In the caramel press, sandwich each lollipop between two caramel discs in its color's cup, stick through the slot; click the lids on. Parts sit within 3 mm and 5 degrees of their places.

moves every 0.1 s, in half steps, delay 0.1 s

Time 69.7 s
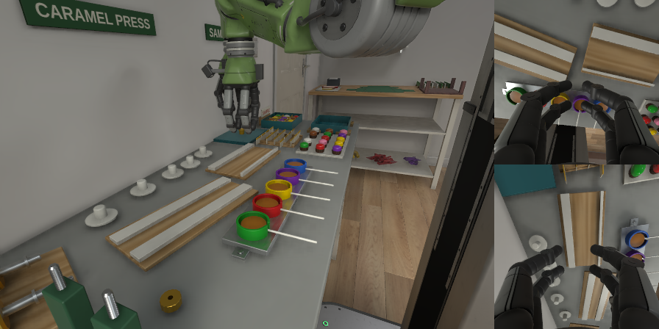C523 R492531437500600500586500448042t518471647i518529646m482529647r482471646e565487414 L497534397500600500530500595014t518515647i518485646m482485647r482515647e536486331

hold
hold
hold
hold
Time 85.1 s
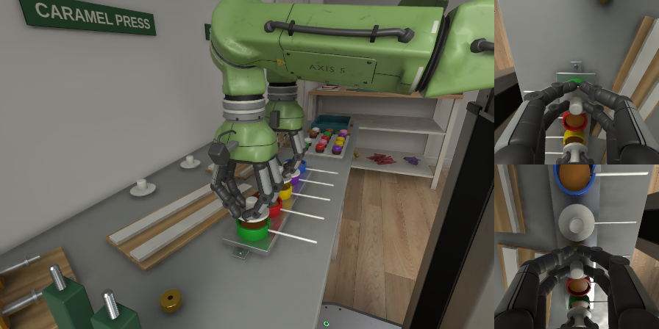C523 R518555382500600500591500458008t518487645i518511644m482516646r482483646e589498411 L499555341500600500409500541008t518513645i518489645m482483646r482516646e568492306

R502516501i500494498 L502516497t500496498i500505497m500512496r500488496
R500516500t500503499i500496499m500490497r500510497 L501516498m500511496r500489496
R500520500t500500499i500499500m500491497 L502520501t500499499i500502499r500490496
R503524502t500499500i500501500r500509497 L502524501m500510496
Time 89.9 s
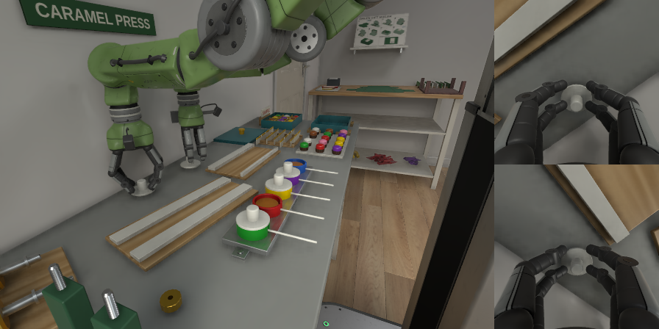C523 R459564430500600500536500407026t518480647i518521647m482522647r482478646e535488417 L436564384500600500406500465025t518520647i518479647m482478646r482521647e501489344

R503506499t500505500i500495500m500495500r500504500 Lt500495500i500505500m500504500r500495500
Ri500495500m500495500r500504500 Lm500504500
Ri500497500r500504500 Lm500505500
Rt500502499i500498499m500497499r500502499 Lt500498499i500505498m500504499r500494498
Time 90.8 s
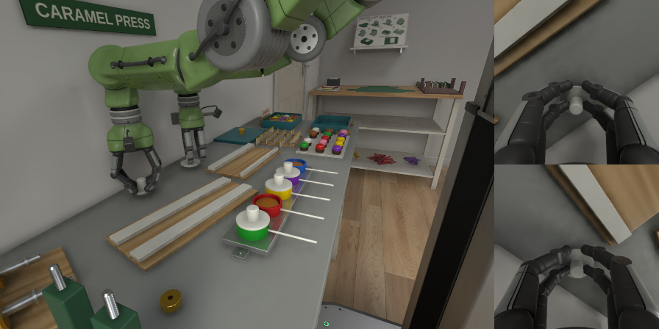C523 R459563430500600500536500407013t518485646i518514647m482517647r482483648e535488417 L436563384500600500406500465012t518515646i518486647m482483647r482517647e501489344

R534420492500490500500m500495499r500506498 L535420487500510500500m500506499
R570444484500484500500r500506498 L568446473500516500500m500506498r500494498
R596472478501478498500m500494498r500506498 L592474463498520499500m500507498r500493498
R605490476501474498500m500493498 L601488459498526499500
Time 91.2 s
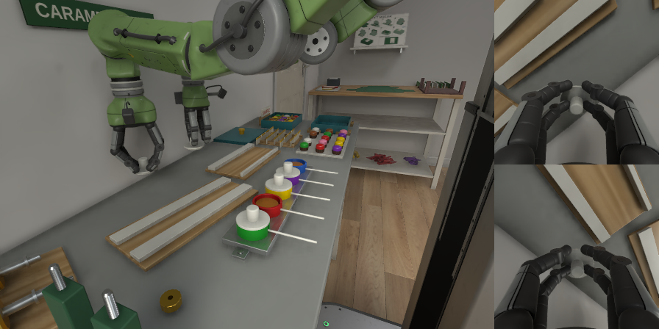C523 R466549428499600500541500409013t518485647i518514647m482517648r482484647e543490416 L443549382500600501404500471013t518515646i518486647m482483648r482517648e509491340

R606498477499470497500r500507498 L601496459498530499500m500507497r500492497
R606502477499468497500m500492497r500507497 L601502459498534499500m500508497
R606502477501466498500 L601504459498534499500
R608502475501464498500m500491497r500508497 L603502460499536497500m500508497r500491497
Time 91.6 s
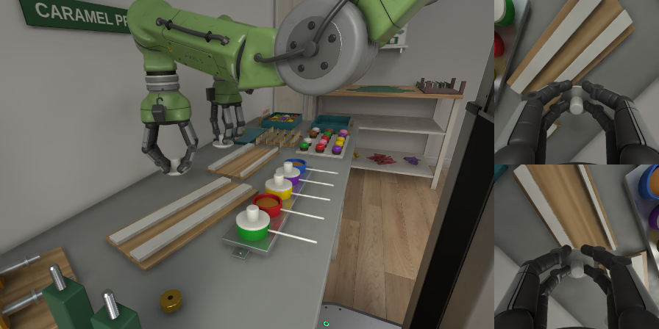C523 R488548424499600500559501419013t518485647i518514647m482517647r482484647e564496412 L463547374499600500400499491013t518515646i518486647m482484647r482517647e527496330

R608502475498464499500 L602500458499536497500
R605502476498464499500m500491497 L602500458500536500500m500509496
R606502477499466497500r500509497 L602502458500532500500r500490496
R605502476501470498500m500490497 L601502459498530499500
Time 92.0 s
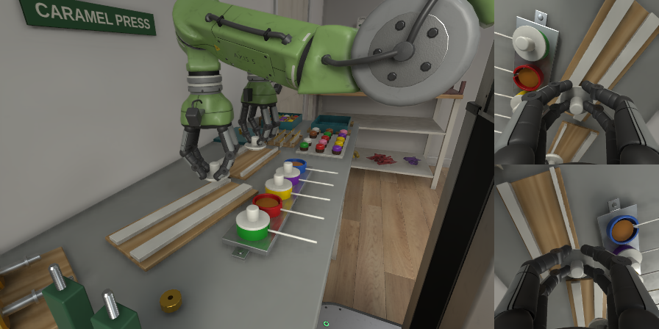C523 R510548419499600500578501437013t518485647i518514647m482517647r482484647e586497409 L484548365499600500401499517013t518515646i518486647m482484647r482517647e544497317

R595512479501474498500 L591510464499528497500m500510496r500489496
R579524483501478498500m500490496r500510496 L575524470499522497500
R552530487498482499500m500489496 L549530480500516500500r500489496
R526528493498488499500 L524528489500512500500
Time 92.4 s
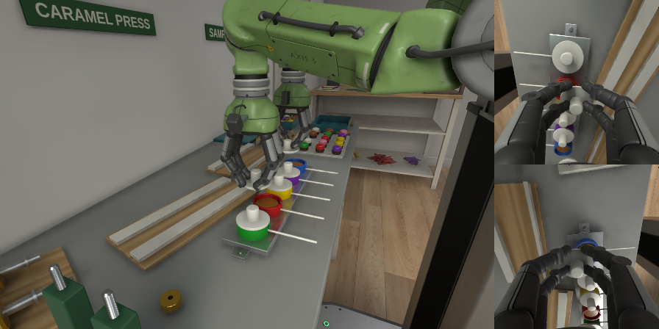C523 R529550415499600501588501453013t518485647i518514647m482516647r482484647e606494406 L504550358500600500407500536013t518515646i518486647m482484647r482516647e558494304

R507520500r500511496 L508520496m500511496r500488496
R500510500500498500500m500489496 Lm500512496
Rm500488496 L499502502
Rr500512496 Lr500487495
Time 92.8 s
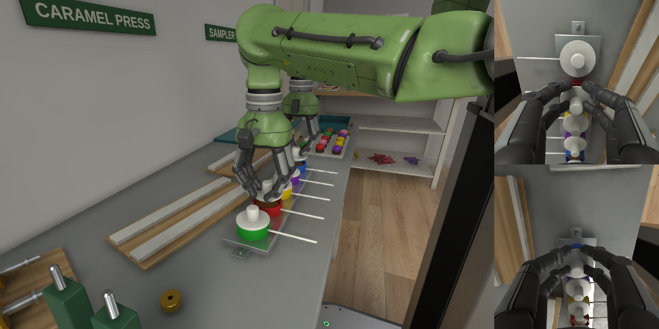C523 R533554414499600500591501458013t518485647i518514647m482516647r482484647e610494406 L507554357500600500409499541013t518515646i518486647m482484647r482516647e560494301

Lm500513496
Rm500487495
R500502500r500513496 L502504501r500486495
R498510499501500498500 L502512501
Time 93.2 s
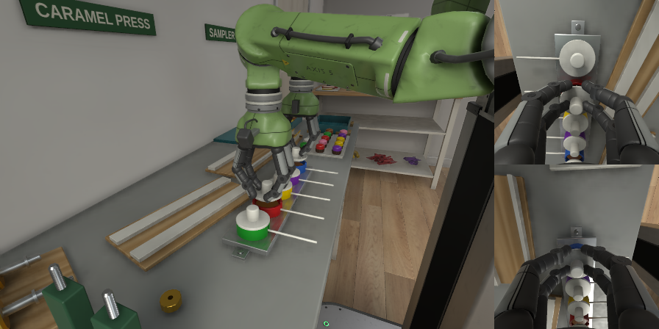C523 R533554414499600500591501459013t518485647i518514647m482516647r482484647e610494406 L507554357500600500409500541013t518515646i518486647m482484647r482516647e560495301

R498516499r500513495 L502518501500502500500m500514495
R498514499m500486495 L499516502
R501516498r500514495 L500516500r500485495
R503520499 L500518500m500515495
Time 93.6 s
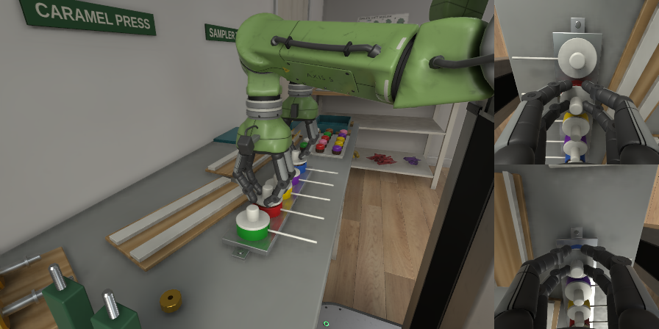C523 R533557414500600500591500459013t518485647i518514647m482516647r482484647e609495406 L507557357500600500409500542013t518515646i518486647m482484647r482516647e559495301

R502522501r500514495 L502524501
R502530501m500485495r500514495 L502532501498500499500m500516495r500485495
R501534503m500485495 L502536501
R501536503 L502538501r500484495
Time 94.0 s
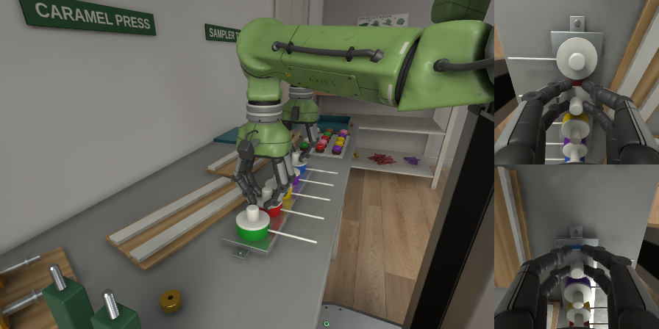C523 R533559414498600500591502459013t518485647i518514647m482516645r482484646e609495406 L507559357499600502409498542013t518515646i518486647m482484646r482516646e559495301

R501528503501500496500m500484496 L502530501
R502514504m500483497r500514497 L502516501m500517497
R502500504 L502502501r500483496
R501488503m500483497r500515497 L502490501m500517497r500483496
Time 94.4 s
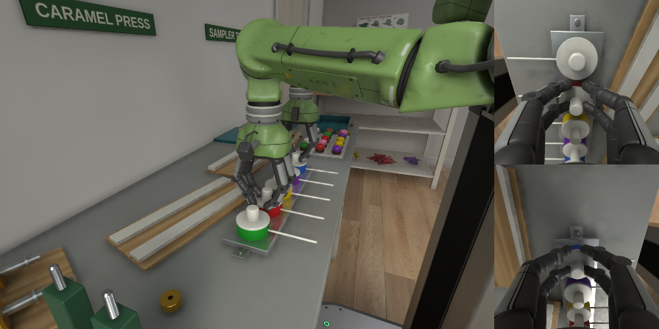C523 R533559414498600499591501459013t518485647i518514647m482516645r482484645e609495406 L507559357500600502409499542013t518515646i518486647m482484645r482516646e560496301

R501482503m500483496 L502484501
Lm500518495
Rm500482493 Lr500482493
Rm500481492r500515494 Lm500519493
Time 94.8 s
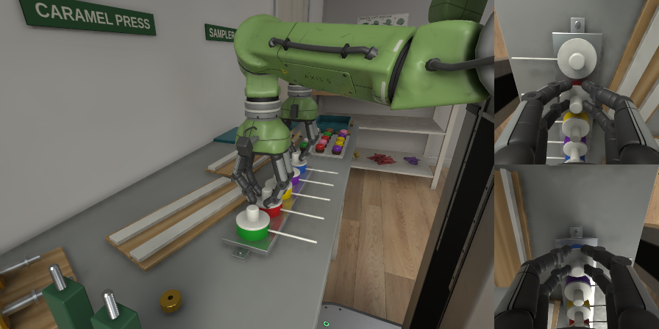C523 R533557414500600500591500459013t518485647i518514647m482517649r482485648e609495406 L507557357500600500409500542013t518515646i518486647m482484649r482516648e559495301

Rr500516493 Lm500518491
Rt500496500i500504500m500485492r500512493 Lt500505501i500495500m500513492r500486493
R501494503t500491499i500509500m500491492r500506493 L502496501t500509500i500491500m500508492r500492493
R501496503m500493492r500504494 L502496501t500508500m500507492r500493493
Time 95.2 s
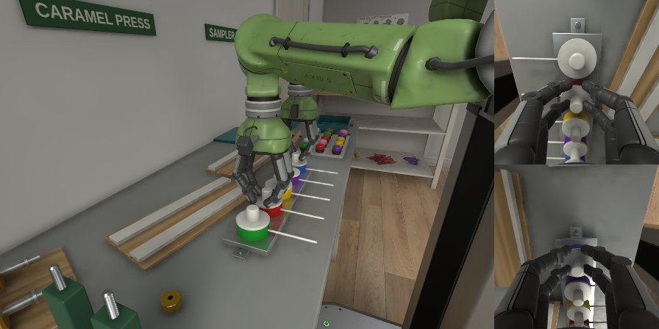C523 R533557414501600500591500459014t518485647i518515647m482516649r482484648e609495406 L507557357500600499409500542014t518515646i518485647m482484649r482516648e559495301

Rt500495500i500506500m500494493r500503495 Lm500506493r500495493
R499488502m500495495r500502497 L502490501m500505495r500496495
R497474501m500496496r500501498 L501476503m500504497r500498497
R484454502m500497498r500499499 L491456511m500502499r500499499
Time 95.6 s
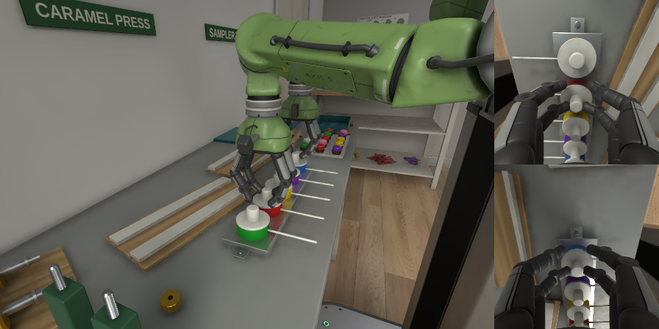C523 R533556414500600500591500459030t518476647i518523647m482517644r482484644e609494406 L507556357500600500409500542030t518523646i518477647m482483643r482516643e559495301

R463434505m500501501r500495502 L476436525m500498501r500503502
R442424507t500495500i500506500m500513505r500488504 L463424538t500506500i500494500m500487504r500513504
R428424510m500514505r500488504 L454424548m500486504r500513504
R428432510m500511503 L451432552r500510502
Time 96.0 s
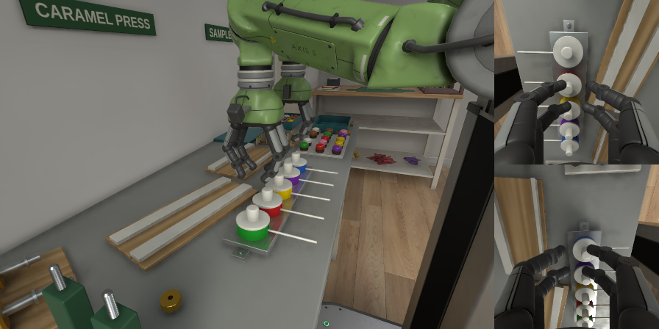C523 R526544415499600500591501459033t518475647i518524647m482518644r482480645e601493407 L503544362500600500409500542033t518525646i518476647m482482644r482519644e554494306

R434440509t500493500i500507500m500511501r500491501 L456438548t500507500i500492500m500489501r500511501
R451452506t500488500i500512500m500513500r500487500 L468452537t500511500i500488500m500486500r500514500
R469466503t500484500i500516500m500517500r500484500 L480468523t500516500i500484500m500483500r500517500
R486482500t500482500i500518500m500518500r500482500 L492482512t500517500i500482500m500482500r500518500
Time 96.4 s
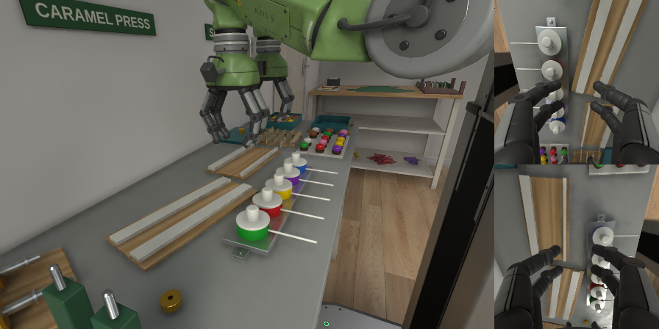C523 R512531417500600500591500459051t518466647i518533647m482533647r482467647e586490409 L493531372500600500409500542052t518534646i518466647m482467646r482533646e544490318

Rt500482500i500519500m500519500r500481500 L498492503t500518500i500481500m500481500r500519500
R501498498t500482500i500519500m500519500r500481500 Lt500518500i500481500m500481500r500519500
Rt500481499i500519499m500519499r500481499 Lt500517500i500481500m500481500r500518500
Rt500482499i500518499m500518499r500482499 Lt500515501i500482500m500482500r500518500
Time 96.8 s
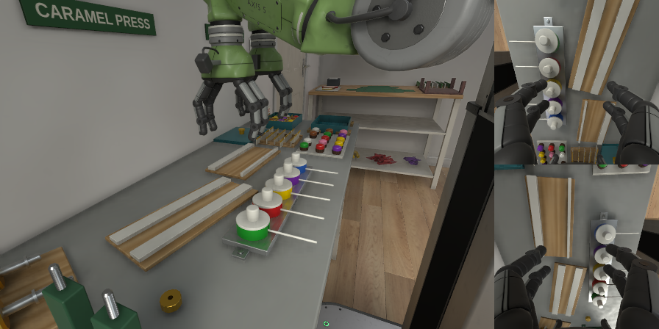C523 R510529417500600500591500459102t518441647i518559647m482558647r482442647e583489409 L492529373500600500409500542102t518560647i518441647m482441647r482559647e542489320

Rt500490500 Lt500509501
Rt500495500m500507500 Lt500508500
Rr500498500 Lt500504499i500499500
L504500498t500502499
